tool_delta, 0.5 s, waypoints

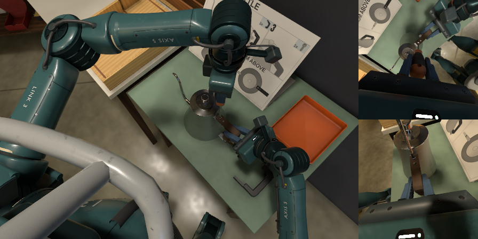R 94 660 238, -52 61 60, 75 0 66, 22. L 56 477 277, 1 100 1, -27 1 -96, 31. Base. Camera 782, -10 91 40, 99 11 0

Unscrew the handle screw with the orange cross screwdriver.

R499500500500500500478 L502502501500498366469 B500500500
